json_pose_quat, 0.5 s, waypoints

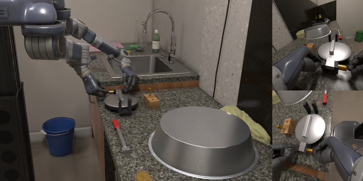R 294 329 42, 68 41 -60, 3 -84 -54, 0, tips 14 42 123, 24 49 125, 6 52 124, -10 41 61, -22 41 55. L 409 330 44, -25 -47 -85, -57 78 -27, 0, tips 16 -47 122, 24 -50 126, 5 -46 124, -10 -43 56, -22 -41 51. Base. Camera 214 -1152 617, 15 92 -36, 99 -16 1
{"right": {"position": [0.294, 0.329, 0.042], "rotation": [0.268, -0.891, 0.091, -0.355], "gripper": 0.000, "thumb": [0.014, 0.042, 0.123], "index": [0.024, 0.049, 0.125], "middle": [0.006, 0.052, 0.124], "ring": [-0.010, 0.041, 0.061], "little": [-0.022, 0.041, 0.055]}, "left": {"position": [0.409, 0.330, 0.044], "rotation": [0.192, 0.264, -0.924, 0.199], "gripper": 0.000, "thumb": [0.016, -0.047, 0.122], "index": [0.024, -0.050, 0.126], "middle": [0.005, -0.046, 0.124], "ring": [-0.010, -0.043, 0.056], "little": [-0.022, -0.041, 0.051]}, "base": [0.000, 0.000, 0.000]}

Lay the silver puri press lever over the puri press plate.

{"right": {"position": [0.291, 0.328, 0.042], "rotation": [0.267, -0.891, 0.092, -0.356], "thumb": [0.014, 0.044, 0.122], "index": [0.024, 0.050, 0.125], "ring": [-0.010, 0.042, 0.060], "little": [-0.021, 0.041, 0.055]}, "left": {"position": [0.412, 0.328, 0.044], "rotation": [0.193, 0.263, -0.924, 0.200], "thumb": [0.017, -0.060, 0.116], "index": [0.021, -0.040, 0.121], "middle": [0.005, -0.041, 0.120]}}
